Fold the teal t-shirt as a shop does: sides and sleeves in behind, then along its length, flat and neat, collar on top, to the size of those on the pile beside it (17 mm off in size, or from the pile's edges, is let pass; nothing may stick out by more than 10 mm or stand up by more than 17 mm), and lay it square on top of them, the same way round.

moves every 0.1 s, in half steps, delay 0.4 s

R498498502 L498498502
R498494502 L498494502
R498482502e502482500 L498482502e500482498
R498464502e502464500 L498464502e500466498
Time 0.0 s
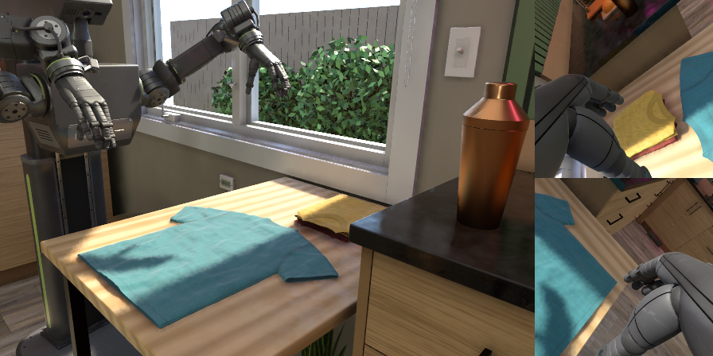C517 R418543446500600500578500438081t513490603i518589604m503590605r489590602l476588586e327498438 L498526515501600500421501562081t513510603i518411604m503410605r489410602l476412586e471489605

R498446502e502450500 L498446502e500450498
R498436502e502446500 L498436502e500446496
R498438500e502446500 L498438502e500446496
R500442500e502446500 L498442502e500448496
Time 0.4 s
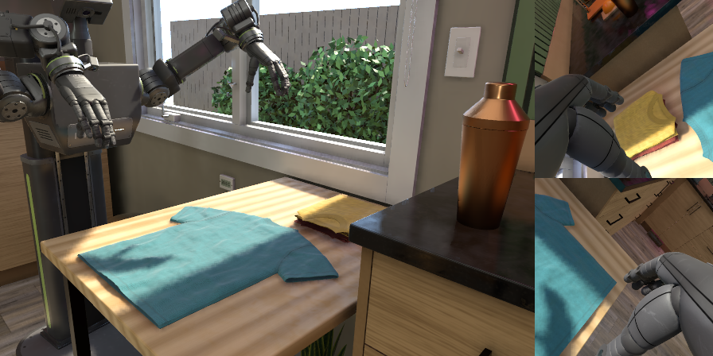C517 R418541446500600500578500438081t513490603i518589604m503590605r489590602l476588586e327497438 L498524515501600500421500562081t513510603i518411604m503410605r489410602l476412586e471488605

R500448502e502448500 L498448500e500450498
R500452502e502450500 L500452502e502452498
R498462502e502454498 L500464502e504454500
Re502468498 L498480502
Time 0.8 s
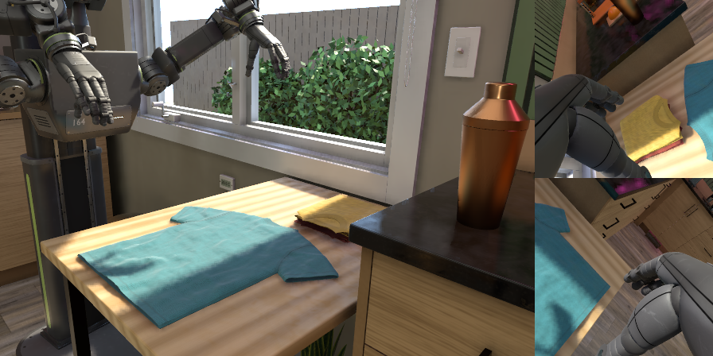C517 R418531446500600500578500438081t513490603i518589604m503590605r489590602l476588586e327488438 L498513515501600500421500562081t513510603i518411604m503410605r489410602l476412586e471479605

L498492502
hold
hold
hold
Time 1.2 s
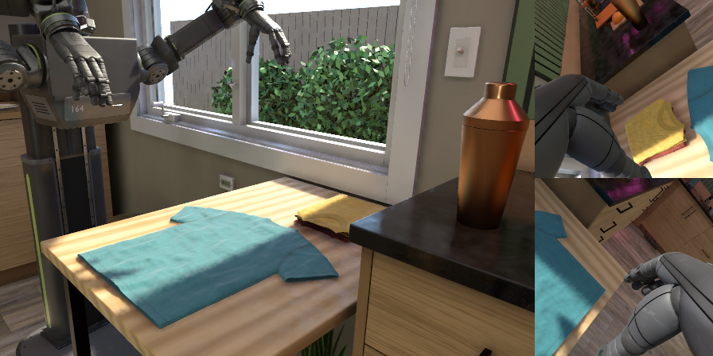C517 R418523446500600500578500438081t513490603i518589604m503590605r489590602l476588586e327480438 L498506515501600500422500562081t513510603i518411604m503410605r489410602l476412586e471471605

Lm500501500r500501500
R498500502t500506501i500494501m500494500r500494500l500496502 L496502502t500494501i500506501m500506500r500506500l500504502
R498504504t500511501i500489501m500488500r500488500l500491504 L494506502t500489501i500511501m500512500r500512500l500509504
R496512504t500511501i500487501m500488500r500488500 L488516500t500489501i500512501m500512500r500512500
R494518506t500512500i500489500m500488500r500489500 L482526500t500488500i500511500m500512500r500512500
R492526506500502500500t500512500i500489500m500488500r500488500l501493503 L476536502500502500500t500488500i500511500m500512500r500512500l501507503
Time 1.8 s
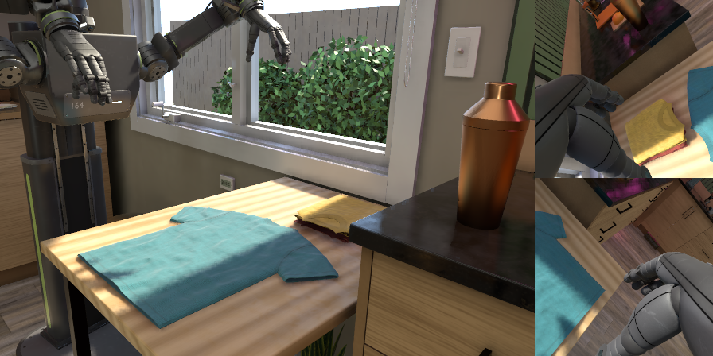C517 R418523446500600500578500438081t513490603i518589604m503590605r489590602l476588586e327478438 L498506515501600500421500562081t513510603i518411604m503411605r489411602l476412586e471469605

R492532508t500512500i500489500m500488500r500488500l501489502 L472546502t500488500i500511500m500512500r500512500l501511502
R492540510t500513500i500489500m500488500r500488500l500484502 L466554502t500488500i500511500m500512500r500512500l500516502
R490546510500502500500t500505500i500498500m500499500r500495500l500491500 L462562502500502500500t500495500i500502500m500501500r500505500l500509500
R490554510t501518497i500492499m500496499r500495500l500494500 L458572502t501483497i500508499m500504499r500504500l500506500e508510496
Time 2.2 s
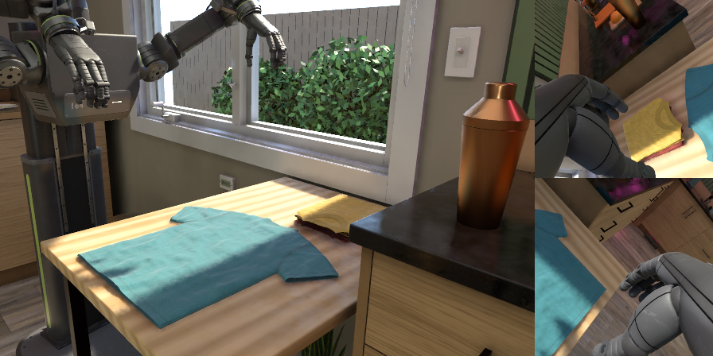C517 R418525446500600500578500438059t513503605i518574606m503575605r490575602l476579590e327478438 L496509515501600500422500562059t513497605i518426606m503425605r490425602l476421590e471469606

R488558510500502500500t500501500i500497500m500497500l500499500 L454578500t500499500i500503500m500503500r500502500l500501500e508510492
R488562512500504498500t500505499i500495499m500497499l500498500 L450584502500502500500t500495499i500505499m500503499l500502500e510512486
R486566512t501515496i500489498m500493499 L446588502500504500500t501484496i500511498m500507499e514516482
R488570512500504500500t500497500i500501500m500499500e510536484 L446592502t500502500i500499500m500501500e516518476
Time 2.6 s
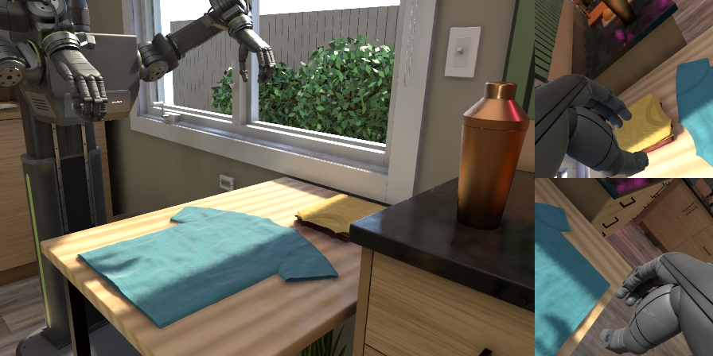C517 R416533448499600500578500437037t513516605i518564606m503565605r490564602l477565592e327481437 L490519515501600500422501563037t513485605i518435606m503436605r490437602l477435592e473472606

R488572512t500494501i500503501 L444594502500504502500i500497501e520526470
R488574512500504500500 L444596504500504502500t499511502i500494501e528546468
R488574512e516540486 L444596506e530552466
R488576512500504500500e514548484 L444596506500504500500
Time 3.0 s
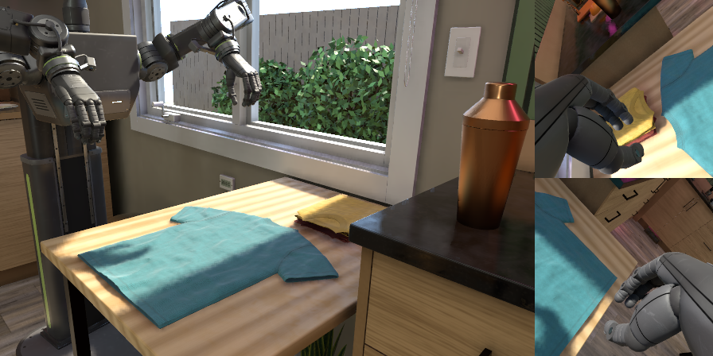C517 R415544449500600500576500436017t513528602i518555604m503559604r490561602l477563592e327485435 L482534515501600500423501564017t513472602i518445604m503441604r490439602l477437592e474474605

R488576512500504500500e518546486 L444594506
R488574510 L446592506500504500500
R490572510500504500500 L448590508500504500500
R492570510 L452586508500504500500
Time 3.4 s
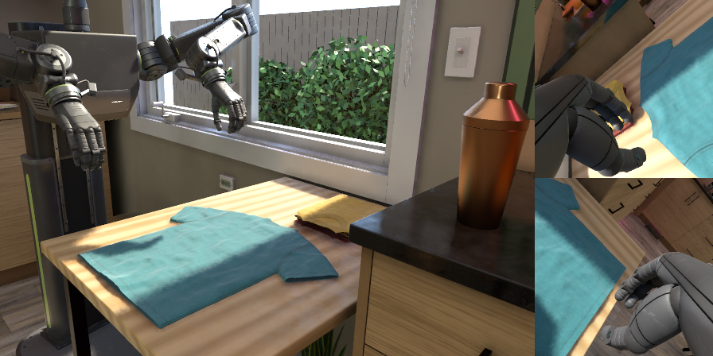C517 R413557451500600500575500434030t513518604i518560606m503561605r490561602l477563592e330491433 L473551515500600500425500566029t513481604i518439605m503440605r490439602l477437592e478480599

R492568510500504498500e518544492 L454582510498504500500
R494564508500504498500e518546494 L456578510498504500500
R494562506 L458574510500504500500
R494558506500504500500 L460566510500504502500e504550462
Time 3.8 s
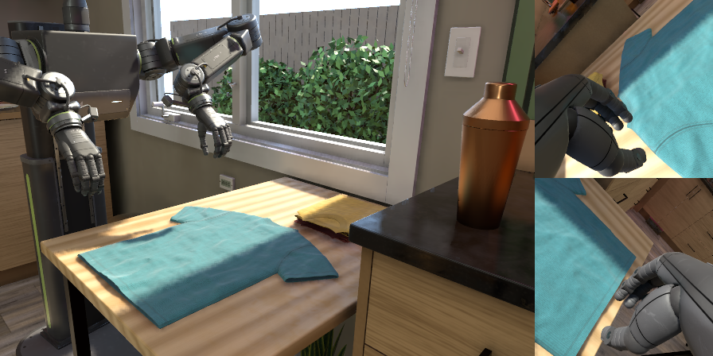C517 R411570452500600500574500432030t513518604i518560606m503561605r490561602l477563592e333498430 L464567516501600500426500568029t513482604i518439605m503440605r490439602l477437592e482488591

R494554504 L464560510500504502500e500548464
R496550504500504500500e512542498 L468556510e500544468
R498544504 L472550510500502500500
R498540504 L476544510500502500500
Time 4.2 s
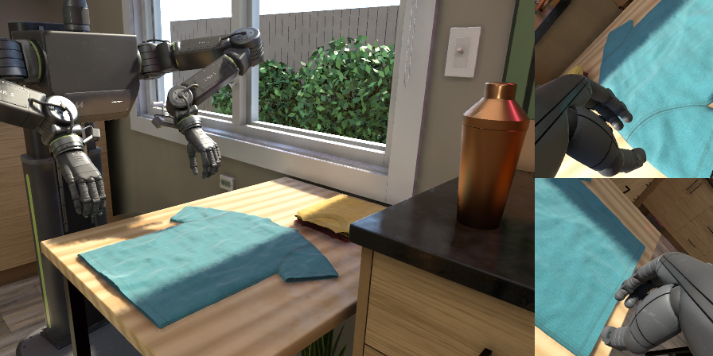C517 R410581453500600500572500431030t513518604i518560606m503561605r490561602l477563592e336506429 L456580517501600500428501569029t513482604i518439605m503440605r490439602l477437592e484499583

R498536502498502500500 L478538508
R498532502 L482534508500502500500
R498526502 L484528508
R498522502500502500500 L488522508500502500500
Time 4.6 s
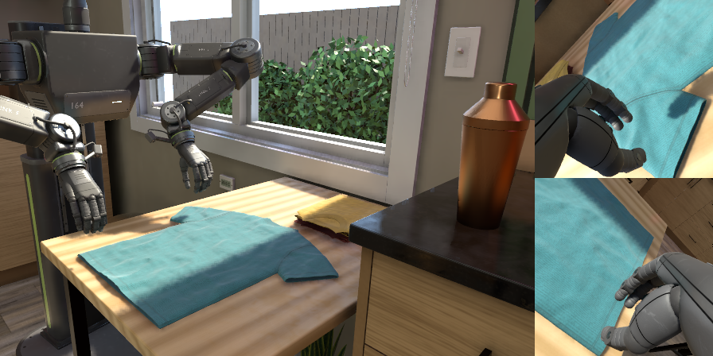C517 R410590454500600500571500429030t513518604i518560606m503561605r490561602l477563592e339512429 L451590518500600500429500570029t513482604i518439605m503440605r490439602l477437592e485507577

R498516502 L490518506500502500500
R498512502 L492512504
R500506502 L494508502
hold
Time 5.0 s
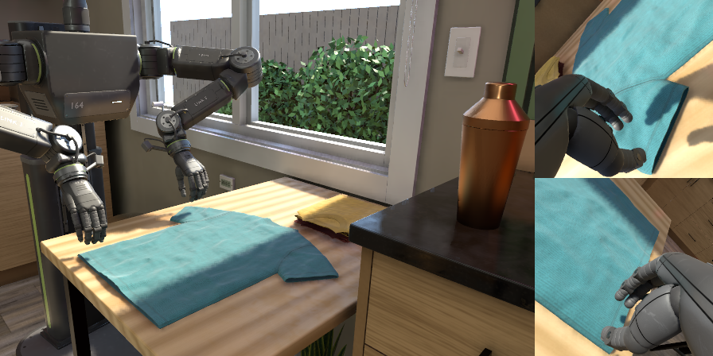C517 R410596454500600500570500429030t513518604i518560606m503561605r490561602l477563592e341516429 L448596519500600500430500571029t513482604i518439605m503440605r490439602l477437592e484513574

R500500502
hold
hold
hold
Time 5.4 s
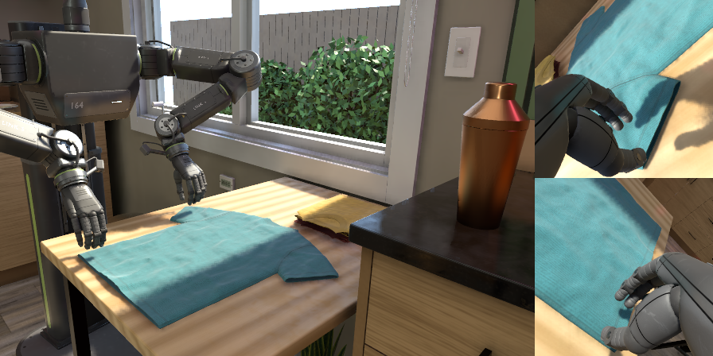C517 R410598454500600500570500428030t513518604i518560606m503561605r490561602l477563592e341517429 L446598520500600500430500572029t513482604i518439605m503440605r490439602l477437592e484515573

hold
R498498502 L500498504
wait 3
R500500502 L500502500
R502502502 L502504500
R506508502500502498500 L506508498500502500500
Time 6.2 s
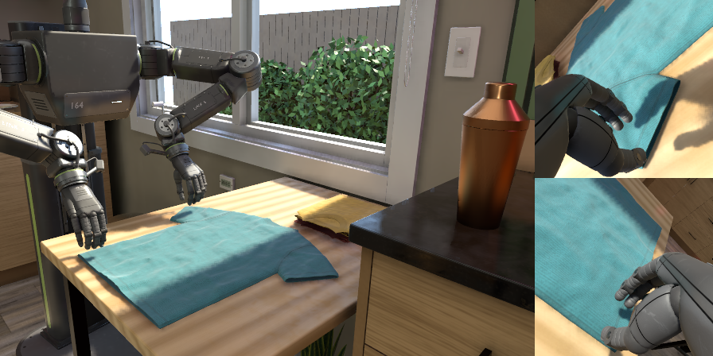C517 R409598454500600500570500428030t513518604i518560606m503561605r490561602l477563592e341517429 L447598520500600500430500572029t513482604i518439605m503440605r490439602l477437592e484516573

R508512500 L510512498e498500498
R508516498 L512516496e500500498
R508514498500502500500 L510516496498502500500
R506512498500502500500 L510512498
R504508500 L506508498
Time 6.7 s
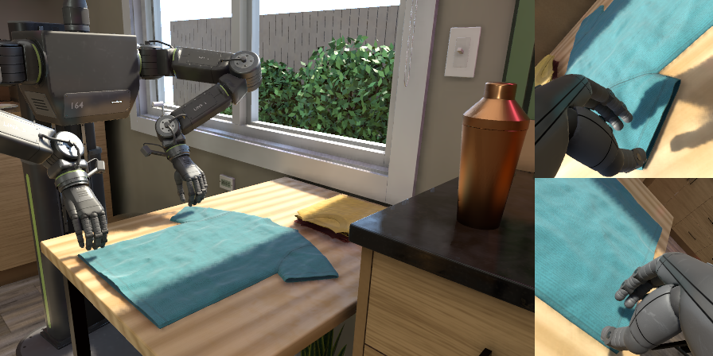C517 R410599454500600500569500428030t513518604i518560606m503561605r490561602l477563592e342518429 L447599520500600500431500572029t513482604i518439605m503440605r490439602l477437592e484516574

R502504502 L504504500
hold
hold
hold
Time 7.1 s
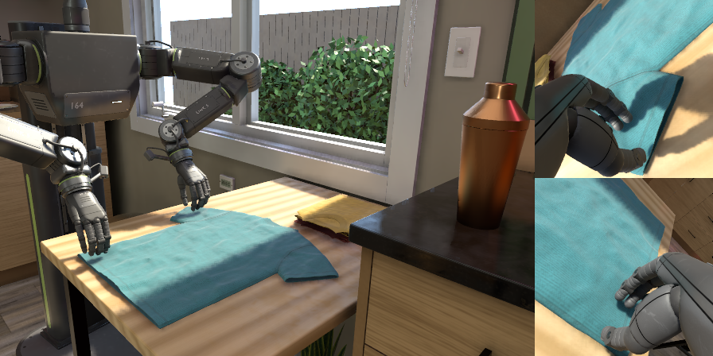C517 R412602453500600500568500427030t513518604i518560606m503561605r490561602l477563592e344519429 L449602519500600500431500573029t513482604i518439605m503440605r490439602l477437592e484516574

hold
R500502502 L500502502
L498504502
R500504502 L498504502
R498504500 L498504502
R498504500 L500504502
R498504500 L500504502
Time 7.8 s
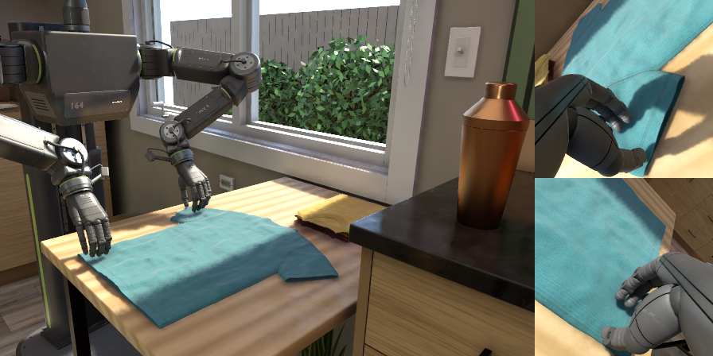C517 R412602454500600500568500427030t513518604i518560606m503561605r490561602l477563592e345520429 L450602519500600499431500573029t513482604i518439605m503440605r490439602l477437592e484517574

R500504502 L498504502
R500504502 L498504502
R500504502 L498504500
L500504500
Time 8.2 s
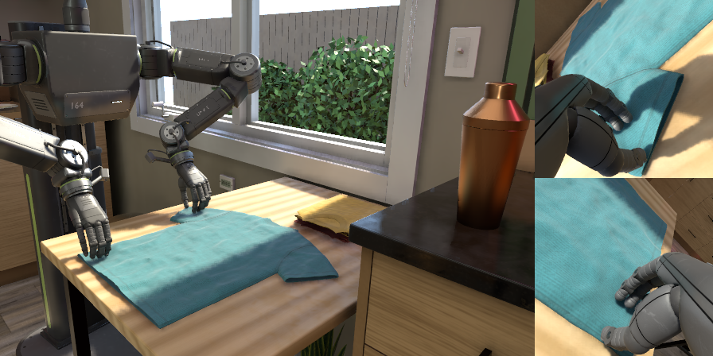C517 R412603453500600500568500427030t513518604i518560606m503561605r490561602l477563592e345520429 L450603519500600499431500573029t513482604i518439605m503440605r490439602l477437592e484518574

R498502502
hold
Lm500499501
hold
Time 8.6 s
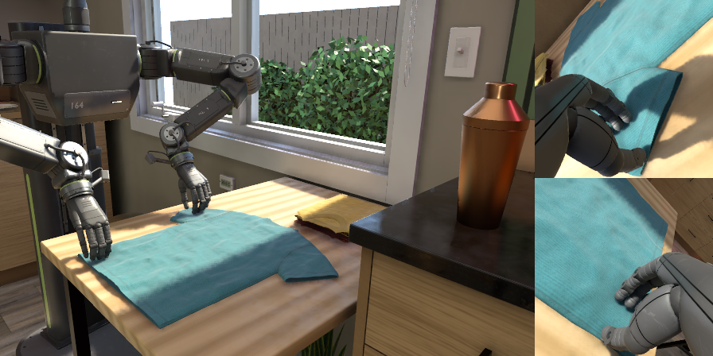C517 R412604453501600500568500427030t513518604i518560606m503561605r490561602l477563592e345521429 L450604519500600499431500573030t513482604i518439605m503440605r490439602l477437592e484518574

Lt501501501
Ri500500499
R500502502
hold
R500504502m500500501
Lm500498500
Ri500500501 Li500499501
Rt500502500i500498500m500498500r500498500l500498500 Lt500498500m500499500r500503500l500503500
R500504500t501510499i500497500r500495500l500495500 L500504500t501490498i500504500m500503500r500506500l500506500
R502504498t502525492i500489497m500493498 L502504498t502479494i500510497m500506498
Rt504536484i499482495m500490497r500496500l500496500 L504504498t504468487i500517495m500510497r500504500l500504500
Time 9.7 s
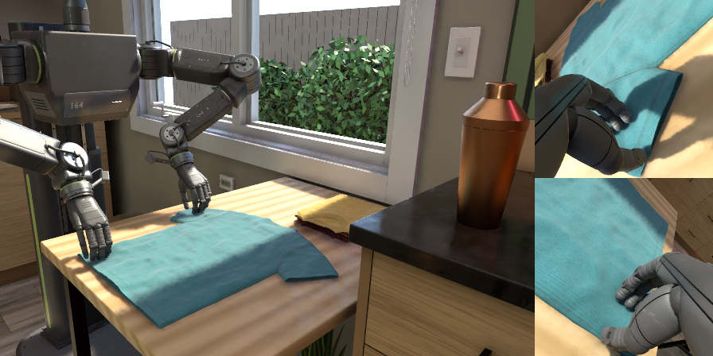C517 R412604453501600500568499427030t513518604i518561605m503560605r490561602l477563592e345521429 L450604519500600500431500573030t512482605i518439605m503439605r490439602l477437592e484518574

R502502498t504531484i499482494m500489497r500496500l500496500 L504502498t504468483i499519493m500511496r500503500l500503500
R502500498t502518491i500487496m500491498r500496500l500496500 L502500498t503479488m500509498r500503500l500503500
R502502498i500485495r500496500l500495500 L502500498t502482490i499514495m500506499r500503500l500503500
R504502496t502516491m501494498r500496500l500496500 L502502498t503482490i500515495r500503500l500503500
R504504496t502517490i499483494m501493498r500496500l500496500 L504504498t503481489i500517494m501506499r500504500l500504500
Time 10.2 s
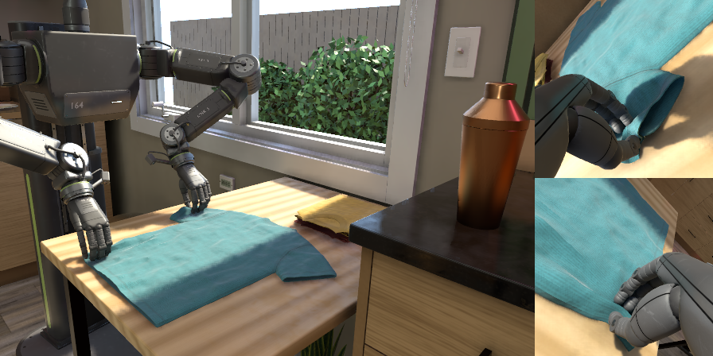C517 R412605453501600500568499427002t514539599i517552603m503554603r490556602l477558592e345521429 L450604518500600499431500573005t514464600i518448603m503445603r490445602l477443592e484518574

R504504496t502518489i499482493r500496500l500497500 L504504496t503480488i500518493m501507498r500504500
R504504496m500493498l500497500 L504504496i500519493l500503500
R504504496t502520488i498481492m500492497r500497500l500497500 L504504496t503479487m500507497r500503500l500502500
R504504496 L504504496l500502500
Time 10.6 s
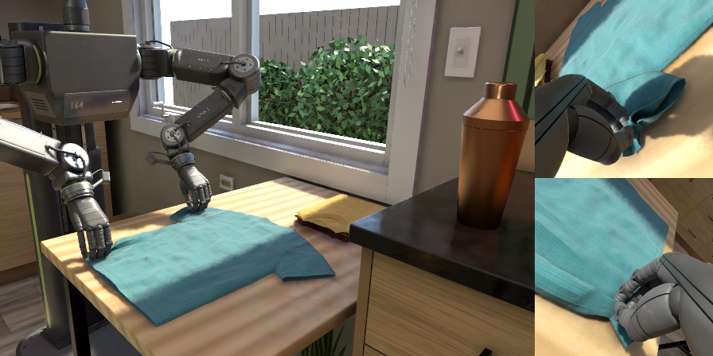C517 R413605453501600500568500427000t515543598i518552604m503549603r490551602l476553592e346521429 L450604518500600499431501573000t514459599i517448604m503451603r490448602l477447592e484518574

R504504496 L504506496t503478486i500519492m500508497
R502504496i502480492m501492497r500499500l501499500 L504504496i499520492r500501500l501502500
Rt505520487i503479492 Lr500501500
Rr500499500 L500504500t502480487i492516493m500507497r500502500l500502500
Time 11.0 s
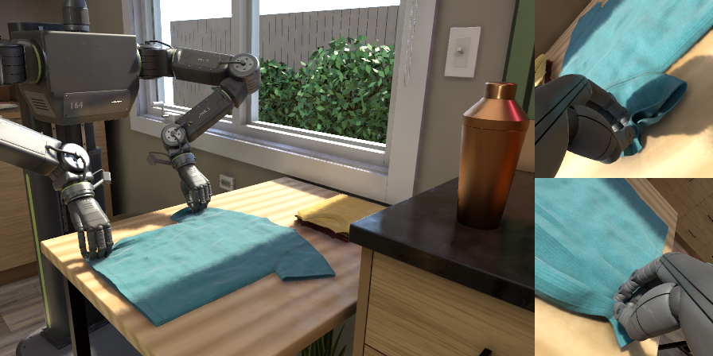C517 R413605452501600500568499427000t515543599i517551604m503547603r490547602l476549592e346521429 L451604517500600499431501573000t514459599i517449604m504452603r490452602l476450592e484518573

Rt505521486m501492496l500499500 Ll500502500
Rt505522486i504479491m501492496r500499500 Lr500502500
Rr500499500l500499500
Lt504484489i492514494m501507497r500502500l500501500
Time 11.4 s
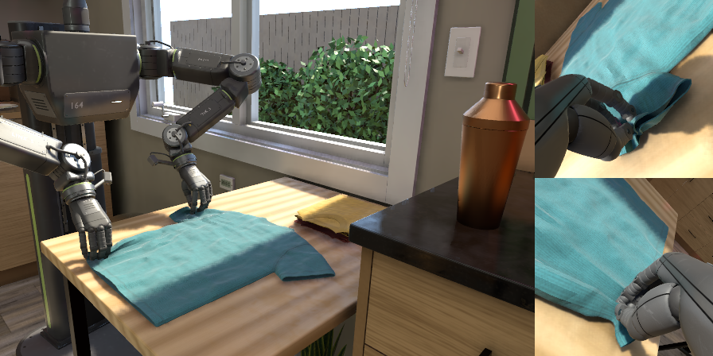C517 R414605451501600500568499427000t513543599i514552605m503547604r490545602l477547592e346521429 L452604516500600499431501573000t515456598i523452604m503454603r490454602l477452592e484518573

Rm501491496
Ri503478491 Ll500501500
Lt505483489i494516493l500501500
Rl500499500 Li494516492
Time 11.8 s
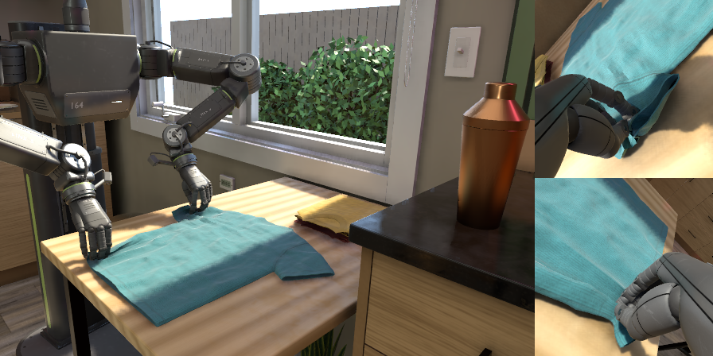C517 R414604451501600500568499427000t513542599i514552605m503547604r490544602l477546592e346521429 L452605516500600499431501573000t513451597i524455603m503456603r490456602l477454592e484518573

Rr500499500 Li495517492m502508497r500501500l500501500
Rt503523485 Lt506483488i496519491
Ll500501500
L502506502502500500500
R500504500502500502500i500477490m501491495 L502502502
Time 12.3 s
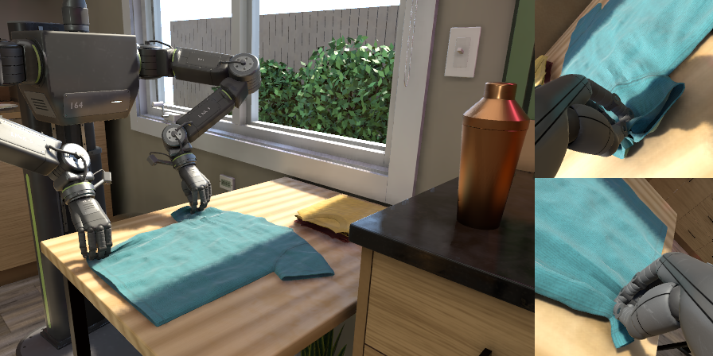C517 R414604451501600500568499427000t514542600i516551605m503546604r490544602l477545592e346521429 L452604516500600499432501573000t511450597i520453605m502455604r490458602l477456592e484518573

R502502500502500504500 L502498502504500500500
R502498500504500506500 L502488502504500502500
R502494502506500508500l500499500 L502476500504500502500r500501500
R502490500508500508500r500499500 L504462496504500504500m502510495
R502484500510500510500 L506452494504500504500l500501500e504454504
R502480496512500512500m500491496e504484500 L510444488506500506500m501510495e502444504
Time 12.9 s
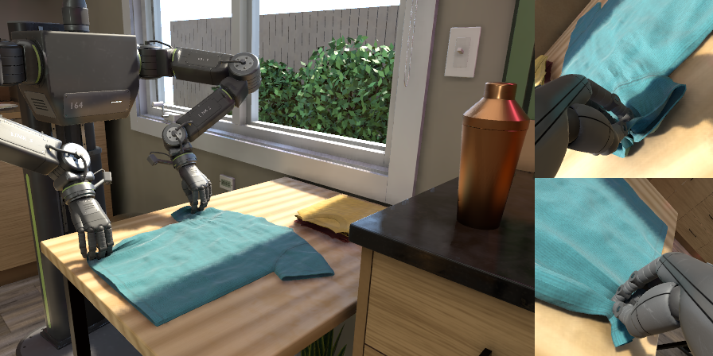C517 R414604451500600501568501427000t516543600i519551606m504546604r490543602l477545592e346521429 L452604516500600500432500573000t512450598i520453605m503455604r490458602l477457592e484517573

R504478494514500512500e500482498 L516440484506500506500t505483487e500438504
R506478492514500514500e498486498 L522438474506500506500e498448508
R508478492516500514500t502523485m500491495e502486500 L528438468506500506500i496520490e500464518
R510480490516500516500e504486498 L534442462506500506500
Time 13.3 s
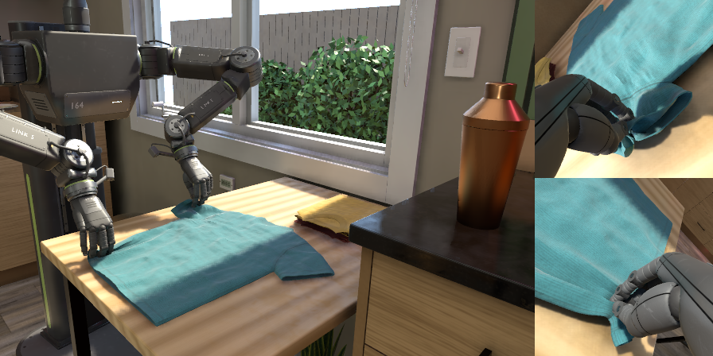C517 R414603451494600506568508427000t516544600i520550606m504546604r490542602l477544592e346519429 L453598515498600503432496573000t513450598i521453605m504454605r490459602l476457592e484513574

R512480490516500516500e514486500 L538448460506500508500
R512482488516500514500i496477489m500490495r500499500l500499500e514486500 L542456456506500506500
R512486488516500514500e518484500 L544464454506500506500
R510490488514500512500 L542472454506500506500
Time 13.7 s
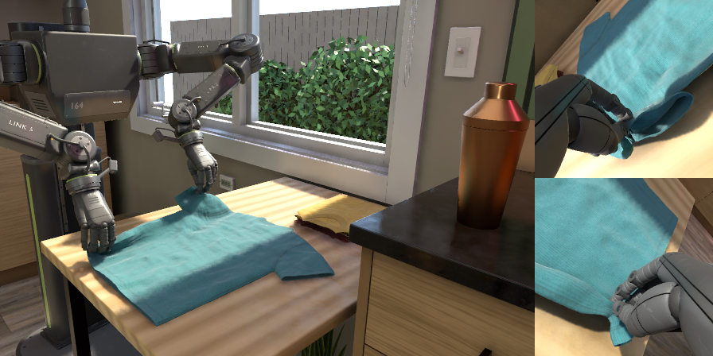C517 R415599450486598515567520428000t516544600i520550606m504545605r490542602l477544592e346516429 L457587511494600507432491573000t511450597i520453605m502455604r490459602l476458592e484503576

R510490490512500512500 L538478458
R510494492510500510500 L534486464504500504500
R508494494508500508500 L528490470
R506496496506500504500 L520494478502500502500
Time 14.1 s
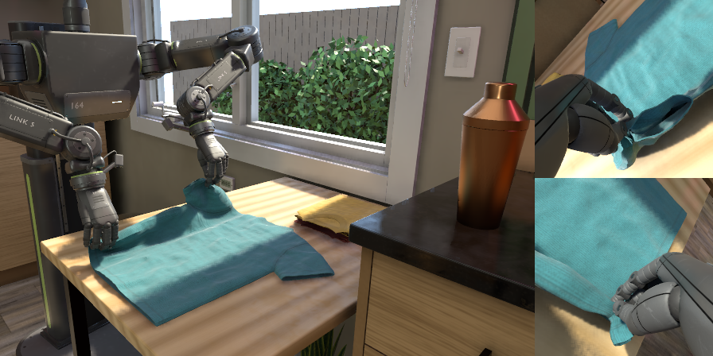C517 R417596448477594524564533431000t515544600i519551606m504545605r490541602l477543592e348513429 L464580503490599511432485572000t511450597i520453605m502455604r490459602l476458592e483497575

R502498498504500502500 L512496486
R500498500502500502500 L506498494
hold
L500500502500500500500
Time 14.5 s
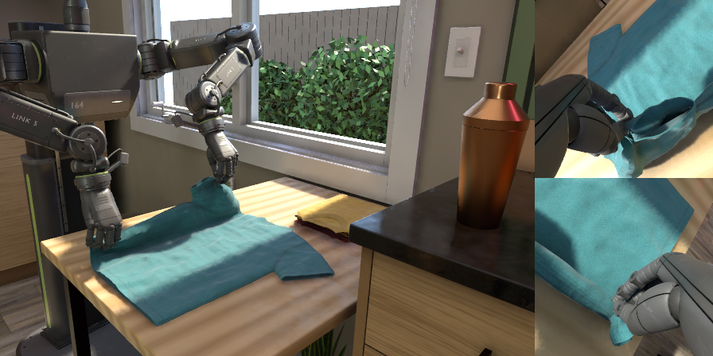C517 R419595446472591530562541433000t515544600i519551606m504545605r490541602l477543592e350512429 L470578497488598514433482572000t511450597i520453605m502455604r490459602l476458592e482496572

R500500500
hold
hold
hold
R498494502 L500496500
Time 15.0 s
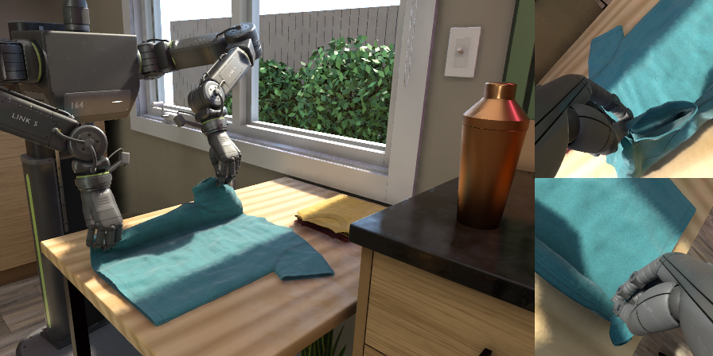C517 R419595446471590531562543434000t515545600i519551606m504545605r490541602l477543592e351512429 L471577495487598514433481572000t511450597i520453605m502455604r490459602l476458592e482496571

R498492502502498500500 L504494496500498502500
R500492500504498502500 L510494488502498502500
R504494496506500504500 L518496482502500502500
R508496494508500508500 L524502474504500504500
R510498492508500510500 L530506470504500504500
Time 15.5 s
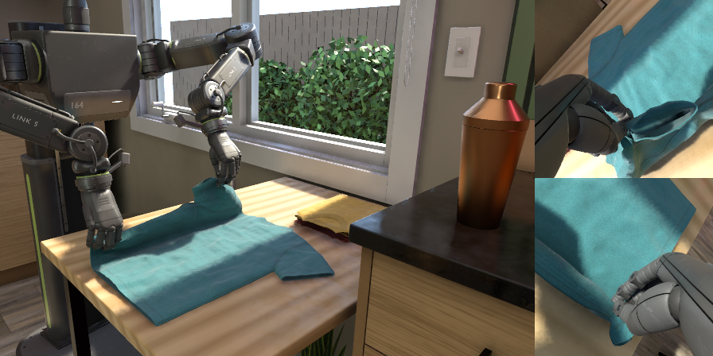C517 R419595446471590531562543434000t515544600i519551606m504545605r490541602l477543592e351512429 L471577495487598514433481572000t511450597i520453605m502455604r490459602l476458592e482496571

R510500490510500510500 L534512464504500504500
R510502488512500512500 L536516460504500504500e490520460
R510504488514500512500 L538522460504500504500e488524456
R512506488514500512500 L538526460504500504500
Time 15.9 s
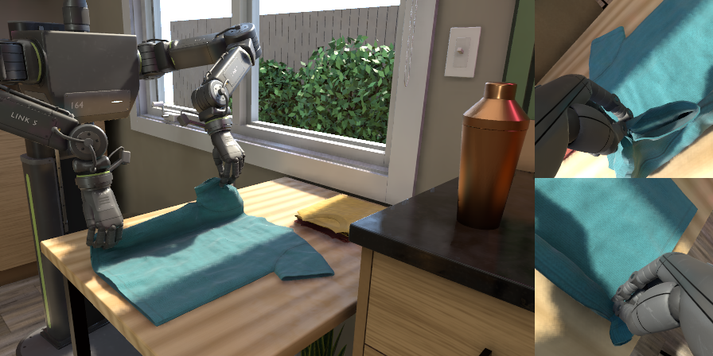C517 R420594445469589534561546436000t515545600i519551606m504545605r490541602l477543592e352511429 L474577492486598516433479571000t511450597i520453605m502455604r490459602l476458592e482496569

R512508488512500512500 L536532464506500506500
R512508490512500512500 L532536468
R510510492512500512500e532508508 L526536474504500504500
R508510494510500510500 L522536478504500504500
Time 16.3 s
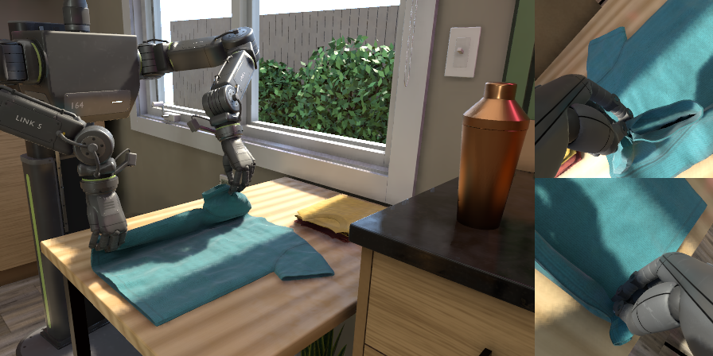C517 R421594443463584540558555439000t515545600i519551606m504545605r490541602l477543592e356512430 L480580485483597519434474570000t511450597i520453605m502455604r490459602l476458592e480500563

R506510494508500508500 L516532482
R504508496508500506500 L512528488502500502500
R502506498506500504500 L508520494
R500504500504500504500 L504512496
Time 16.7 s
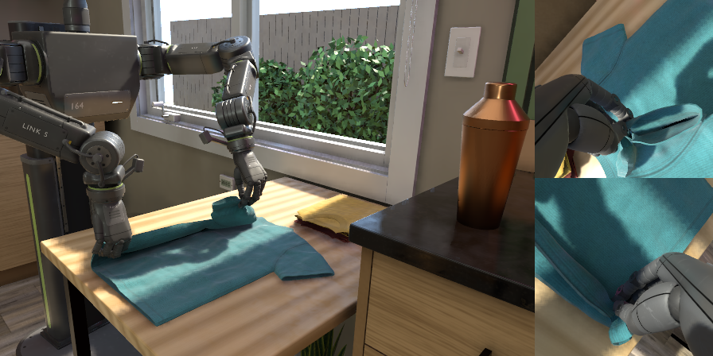C517 R423596441457577546553563444000t515545600i519551606m504545605r490541602l477543592e361514431 L486586479479595522435470569000t511450597i520453605m502455604r490459602l476458592e478506556

L502506500500500500500
L500502500
hold
hold
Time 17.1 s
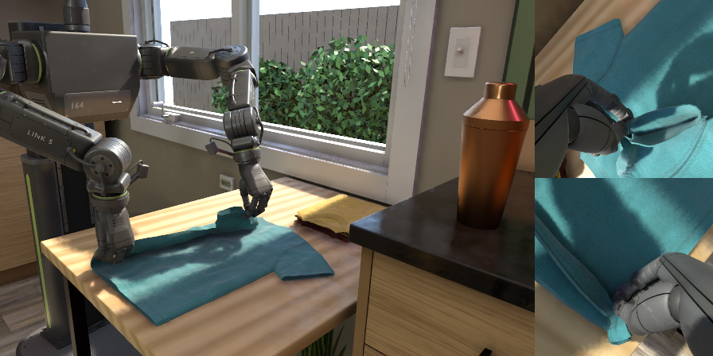C517 R424598440453573550550568447000t515545600i519551606m504546605r490541602l477543592e364516432 L489591476478594524435467569000t511450597i520453605m502455604r490459602l476458592e476512552

hold
hold
R500498502498500498500 L500500502
R500500502 L500504502
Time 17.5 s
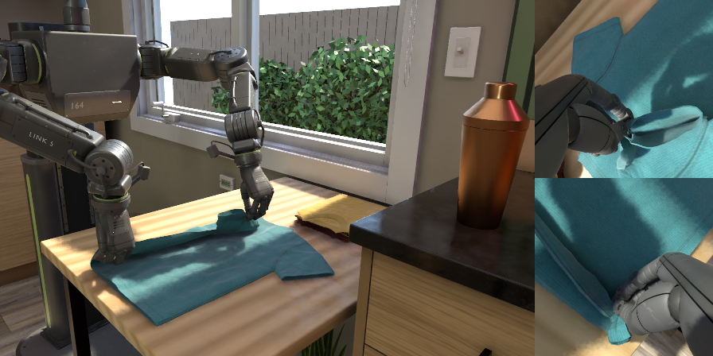C517 R424598440452572551549569448000t515545600i519551606m504546605r490541602l477543592e365516432 L489592476477594524435467569000t511450597i520453605m502455604r490459602l476458592e476513551

R500502502494500496500 L500512502
R500502502492500494500 L500518502
R500504502490500490500 L500524502498500498500
R500504502490500490500 L500526502
R500504502490500490500 L500526500
R500504502490500490500 L500524500498500498500
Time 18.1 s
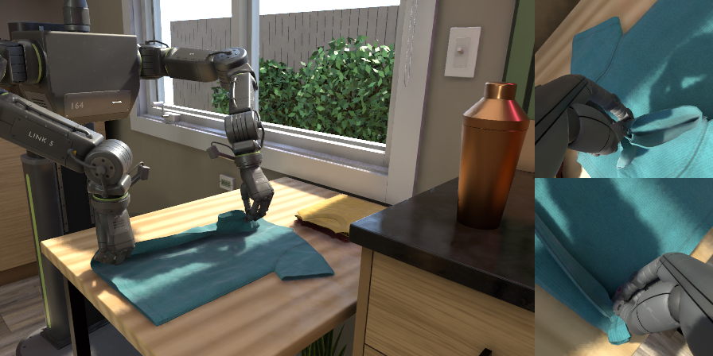C517 R424598440453573550550568447000t515545600i519551606m504546605r490541602l477543592e364516432 L489593476478594524435467569000t511450597i520453605m502455604r490459602l476458592e476513551

R500502500492500492500 L500518500
R500502502494500494500 L500512502t506484488
R500500502494500496500t501512492i498484493m500496497r499505501l499505500 L500506502498500500500t504494495i497513494m502504497r499495500l499495500
R500500502494500496500t498491502i499498498m499507500r500510500l499513501 L500502502496500498500t502515505i498499499m501494500r500491500l499487501
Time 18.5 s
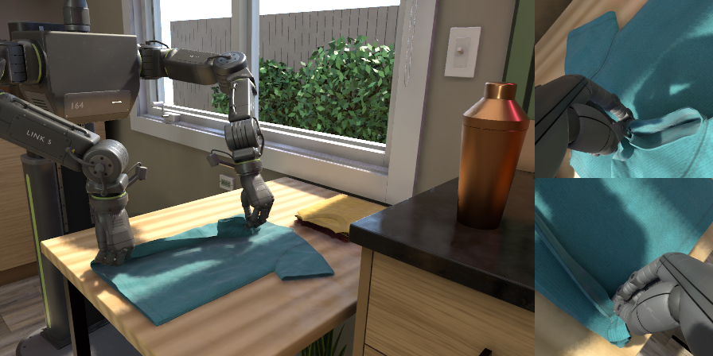C517 R425599440458579545554562443000t515545600i519551606m504546605r490541602l477543592e362516431 L490597476478595524435468569000t511450597i520453605m502455604r490459602l476458592e475516550

R500498500490500492500t497475504i499508499m499512500r500518500l500515500 L502500500494500496500t502530507i498488500m501485501r500483500l500481500
R502498498488500488500t497471505i499510499m500514500l500512500 L502498498494500494500t501534508i498486500m501484501
R504496496482500484500t498475504i499510500m500512501r500510500l501506499 L504498496492500492500t502541509i497485501m501483502r500492500
R504496496480500482500t500490501i500505500m500506500r500505500l501506499e490488498 L506498496490498490500t501526503i498492500r500494500l501496499
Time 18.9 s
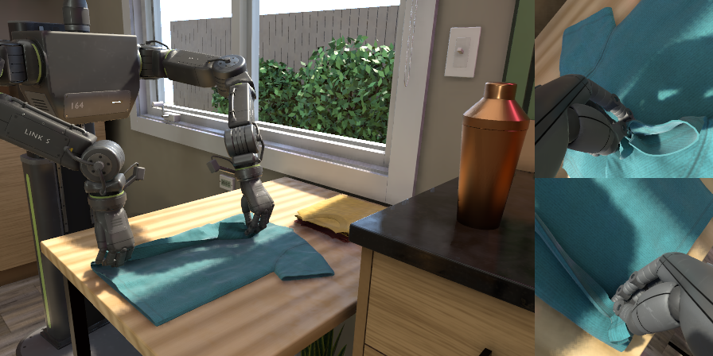C517 R425600439461582542556557440000t515545600i519551606m504545605r490542602l477544592e361515431 L490600475479595523435469569000t511450597i520453605m502455604r489459602l476457592e475518550

R506496496476500478500t500498500i500501500 L508498496488500490500t500506500i499499500m500498500
R504498498476500476500m500499500 L508498496488500490500t499496500i500502500m500501500
R504500498476500476500t500501500l500501500 L506500496488500488500m500502500
R504498498478500478500t500501500 L506498496488500488500t500496500
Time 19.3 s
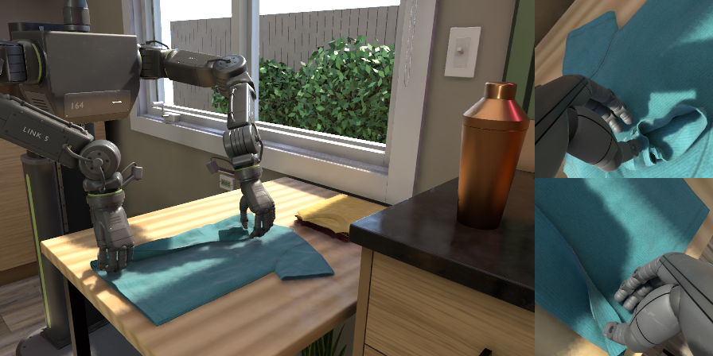C517 R426600438466587536560549437028t512519604i518560605m504559605r489559602l476559592e359515430 L491600475482596520434473570026t513479604i518440605m503441605r489443602l476439592e475518550

R504498498480500482500 L504498496490500490500
R504498498482500484500 L504498496492500492500
R504498498486500488500 L502498498494500494500
R502498500490500490500 L502498500494500496500
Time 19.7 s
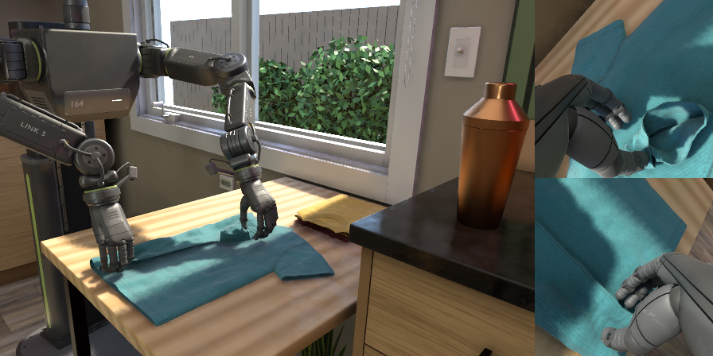C517 R427600437478595523565531431031t512517604i518561605m503561605r489561603l477563591e356513430 L492600473488598513433482572033t512484604i517439605m503439605r489439602l477437591e476517551

hold
L500498502
L498498502500500500500
hold
